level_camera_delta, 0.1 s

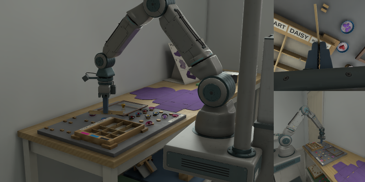R -136 488 1552, 0 100 0, 6 0 100, 2. Base. Camera 1374, 0 25 97, 100 0 0

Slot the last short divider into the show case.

R533500466499530500502 B500500500
